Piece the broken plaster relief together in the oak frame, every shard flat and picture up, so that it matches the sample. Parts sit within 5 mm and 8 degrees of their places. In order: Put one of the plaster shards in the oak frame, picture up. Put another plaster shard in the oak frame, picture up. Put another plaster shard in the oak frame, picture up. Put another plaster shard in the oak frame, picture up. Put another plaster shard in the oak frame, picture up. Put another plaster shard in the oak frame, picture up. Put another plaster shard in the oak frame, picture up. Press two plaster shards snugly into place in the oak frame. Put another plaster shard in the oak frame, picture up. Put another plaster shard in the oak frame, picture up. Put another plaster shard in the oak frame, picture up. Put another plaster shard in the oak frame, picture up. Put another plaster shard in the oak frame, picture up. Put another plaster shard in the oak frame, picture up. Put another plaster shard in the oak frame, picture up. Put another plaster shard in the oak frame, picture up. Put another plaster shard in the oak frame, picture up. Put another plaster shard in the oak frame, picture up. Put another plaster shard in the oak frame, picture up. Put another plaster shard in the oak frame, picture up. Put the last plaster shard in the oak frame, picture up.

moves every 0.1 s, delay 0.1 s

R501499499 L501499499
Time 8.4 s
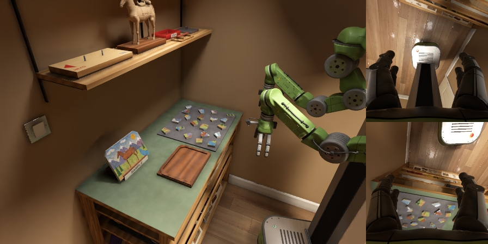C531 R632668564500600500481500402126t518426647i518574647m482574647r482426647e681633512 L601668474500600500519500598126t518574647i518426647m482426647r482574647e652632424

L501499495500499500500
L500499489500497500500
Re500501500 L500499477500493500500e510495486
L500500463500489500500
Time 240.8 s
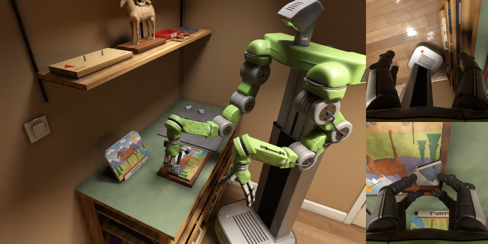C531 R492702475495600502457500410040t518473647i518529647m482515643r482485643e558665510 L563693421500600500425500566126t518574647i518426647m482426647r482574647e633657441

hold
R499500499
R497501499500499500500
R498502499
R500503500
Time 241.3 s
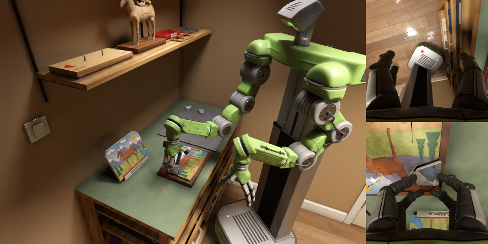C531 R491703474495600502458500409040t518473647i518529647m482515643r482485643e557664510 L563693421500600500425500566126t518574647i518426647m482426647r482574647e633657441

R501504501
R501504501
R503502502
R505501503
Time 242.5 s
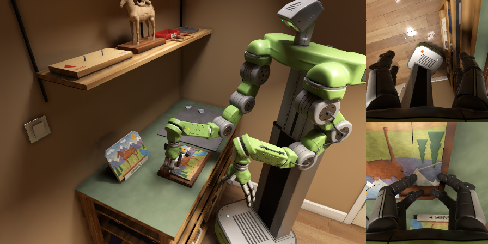C531 R492707475495600502458500409040t518473647i518529647m482514643r482486643e559666511 L563693421500600500425500566126t518574647i518426647m482426647r482574647e633657441

R502500500
Rt500511497i500482495m500497499r500502499
Rt500513496i500479494m500495498r500505498
Rt500515495i500477492m500492497r500508497
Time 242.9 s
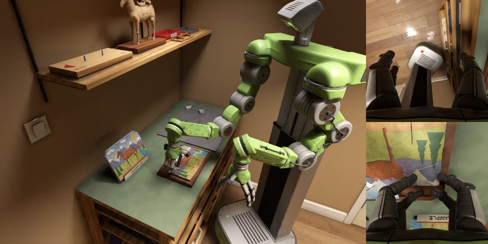C531 R492707475495600502458500409040t518473647i518529647m482513643r482487643e559666511 L563693421500600500425500566126t518574647i518426647m482426647r482574647e633657441

Rt500516495i500476492e499494499
Rt500509497i500484495m500504501r500496501
R501498500t501495500i500500499m500522505r500478505
Rt501486500i500512500m500533506r500467506
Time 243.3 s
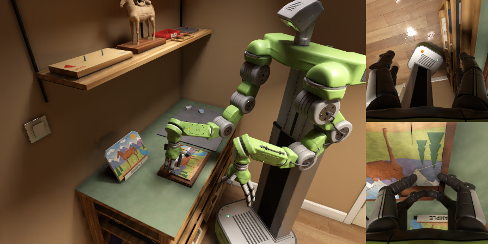C531 R492707475495600502458500409041t518472646i518529647m482514643r482486643e559666511 L563693421500600500425500566126t518574647i518426647m482426647r482574647e633657441

R501497500t500484500i500514500m500528504r500472504
R501495501t500488500m500517501r500483501
R501493501
R500489503t500499500i500502500
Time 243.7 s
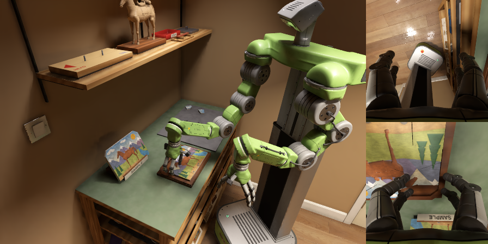C531 R493705475495600502458500409069t518457646i518542647m482541646r482459647e559665511 L563693421500600500425500566126t518574647i518426647m482426647r482574647e633657441

R501485508500499500500
R502486526500498500500
R502489544500497500500
R503493557500496500500
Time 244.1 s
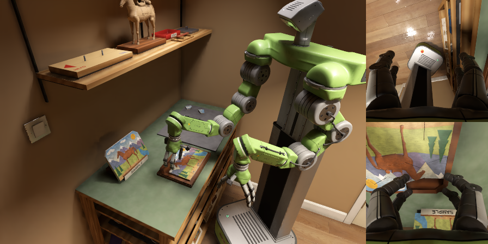C531 R493700485495600502461499408069t518457646i518543647m482542646r482458647e561665515 L563693421500600500425500566126t518574647i518426647m482426647r482574647e633657441

R503497564501496499500
R503500566501496499500
R503500565501496499500
R503500565501496500500
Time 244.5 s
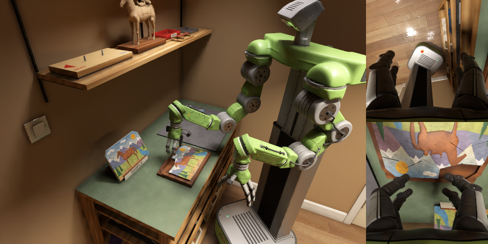C531 R494699512495600501466499406069t518457646i518543647m482542646r482458647e566667526 L563693421500600500425500566126t518574647i518426647m482426647r482574647e633657441

R503500566501496500500
R504500566501496500500
R505500566501496500500
R508500566501496500500
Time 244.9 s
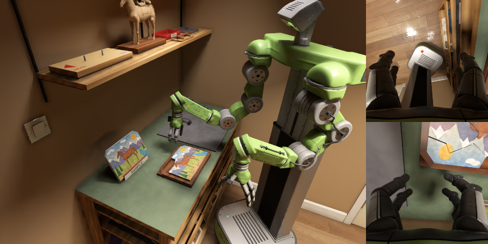C531 R495699540495600500472499404069t518457646i518543647m482542646r482458647e569666535 L563693421500600500425500566126t518574647i518426647m482426647r482574647e633657441

R510500565501495500500
R515500564501495500500
R519499563501496500500
R523499562502496500500
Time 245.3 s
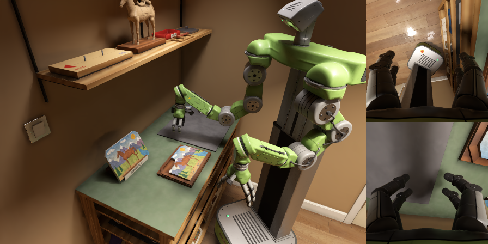C531 R500699567495600500479499402069t518457646i518543647m482542646r482458647e571665543 L563693421500600500425500566126t518574647i518426647m482426647r482574647e632657441

R526499560502496500500
R529500559501496499500
R531500558501496499500
R531499557501496500500
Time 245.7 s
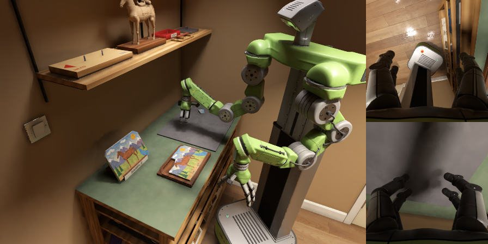C531 R511699592495600500485499401069t518457646i518543647m482542646r482458647e573664550 L563693421500600500425500566126t518574647i518426647m482426647r482574647e632657441

R532499558501495500500
R532499558501495500500
R532499558501496500500
R532499557501496500500
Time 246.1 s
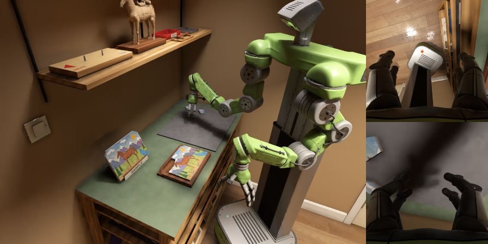C531 R524699617494600499492499400069t518457646i518543647m482542646r482458647e574661561 L563693421500600500425500566126t518574647i518426647m482426647r482574647e632657441

R531500556501496500500
R527501550501496500500
R523504541502497500500
R517509528
